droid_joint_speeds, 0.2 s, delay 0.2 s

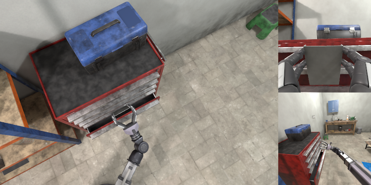R joints -34 45 74 118 -61 -15, 544 557 523, -2 91 41, 100 2 0, 94, tips 18 -57 147, 18 52 146, -18 52 146, -18 -58 147. Torso joints 460. Camera 521 306 1547, 15 28 -95, 88 -48 0

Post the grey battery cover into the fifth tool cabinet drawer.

[0.00, 0.000, 0.000, 0.00, 0.00, 0.00, 0.38, 0.000, 0.000, 0.000, 0.000, 0.000, 0.000, 0.000, 0.000, 0.000, 0.000, 0.000, 0.000, -0.100]
